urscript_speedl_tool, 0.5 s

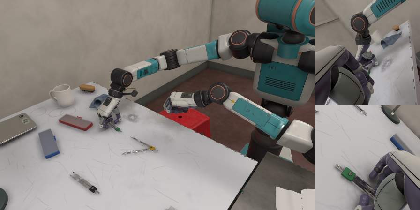R -234 558 712, 0 100 -1, -67 0 -74, 14, tips 17 24 104, 17 71 105, 6 36 87, -9 31 78, -18 32 71. L 25 474 682, -46 87 17, 84 48 -25, 0, tips 22 -45 80, 18 -49 119, 6 -36 87, -9 -32 78, -20 -32 71. Camera 555, -3 54 84, 100 6 0

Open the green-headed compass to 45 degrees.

speedl(in_tool([-0.003, -0.004, 0.000, 0.00, 0.00, 0.00]), a=5) # right
rq_move(233) # right
set_thumb([0.002, 0.010, 0.000]) # right
set_index([0.003, -0.010, 0.000]) # right
set_middle([0.000, 0.000, 0.000]) # right
set_ring([0.000, 0.000, 0.000]) # right
set_little([0.000, 0.000, 0.000]) # right
speedl(in_tool([0.003, 0.000, 0.000, 0.00, 0.00, 0.00]), a=5) # left
rq_move(255) # left
set_thumb([0.000, 0.000, 0.000]) # left
set_index([0.000, 0.000, 0.000]) # left
set_middle([0.000, 0.000, 0.000]) # left
set_ring([0.000, 0.000, 0.000]) # left
set_little([0.000, 0.000, 0.000]) # left
